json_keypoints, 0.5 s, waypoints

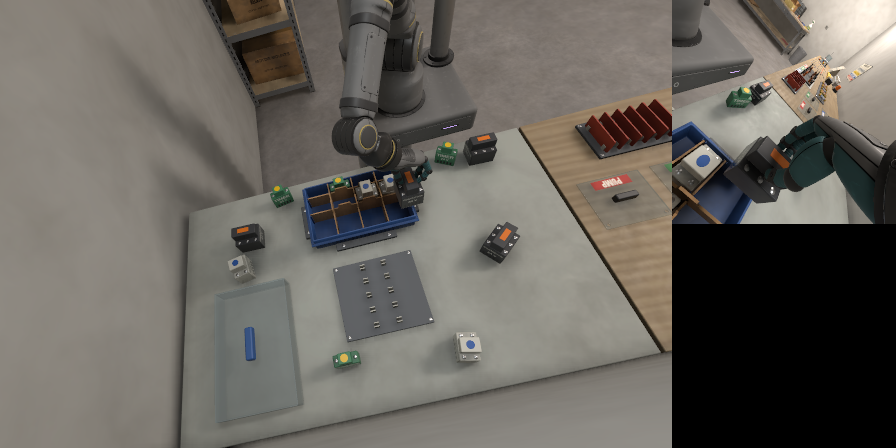R 373 -65 158, 0 0 -100, -1 100 0, 23, tips 13 21 104, 18 56 105, 3 57 106. Base. Camera 781 -211 773, -48 -5 -87, 19 97 -17
{"arm": {"points": [372.6, -66.1, 278.0, 373.1, -86.9, 157.9, 372.8, -44.1, 158.1], "thumb": [12.6, 20.8, 104.5], "index": [18.1, 55.9, 105.2], "middle": [3.3, 56.5, 105.6]}, "base": [0.0, 0.0, 0.000]}

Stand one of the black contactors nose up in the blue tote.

{"arm": {"points": [372.5, -93.0, 260.0, 372.7, -107.1, 140.0, 372.7, -78.6, 140.0], "thumb": [14.5, 40.3, 98.5], "index": [17.5, 43.9, 101.3], "middle": [3.5, 50.5, 103.6]}, "base": [-0.5, -0.7, -0.001]}
